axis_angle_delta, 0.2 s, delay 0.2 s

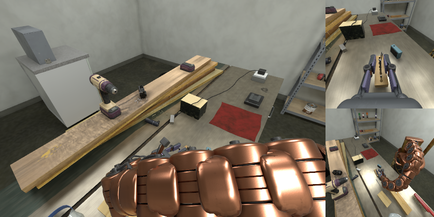R 346 -416 91, -77 -56 -30, -59 81 0, 20. Camera 443 -44 624, -6 -77 -64, -99 10 -2

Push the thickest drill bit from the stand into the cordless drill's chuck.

position: -0.2 -0.1 0.0; rotation: 0.43 -0.89 0.16 0.1; gripper: 0.0
